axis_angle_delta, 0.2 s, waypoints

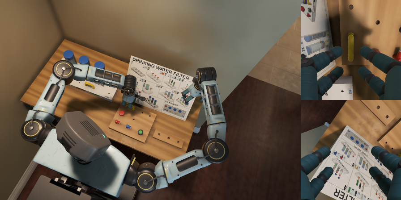R 522 -313 309, 0 0 -100, -64 77 0, 60, tips 19 -38 131, 19 38 131, -19 38 131, -19 -38 131. L 459 2 110, 0 0 -100, -100 3 0, 24, tips 19 20 131, 19 -20 131, -19 -20 131, -19 20 131. Base. Camera -33 -218 1322, 41 9 -91, 36 -93 8

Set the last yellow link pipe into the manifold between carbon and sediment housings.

right position: 0.0 0.0 0.0; rotation: -0.99 -0.10 -0.02 0.1; gripper: 6.0; thumb: 0.0 0.0 0.0; index: 0.0 0.0 0.0; middle: 0.0 0.0 0.0; ring: 0.0 -0.1 0.0
left position: 0.0 0.0 -0.7; gripper: 2.3; index: 0.0 0.0 0.0; middle: 0.0 -0.1 0.0; ring: 0.0 0.0 0.0
base: 0.0 0.0 0.0
